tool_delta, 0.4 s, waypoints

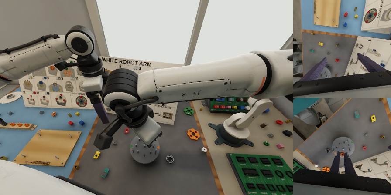R -2 379 185, 15 98 14, -67 0 74, 17. L -168 348 308, 0 100 0, -21 0 98, 128. Base. Head 18 44. Camera 497, 0 69 72, 100 0 0

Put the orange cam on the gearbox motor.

R502501512500500500484 L500500500 B500500500 E500500
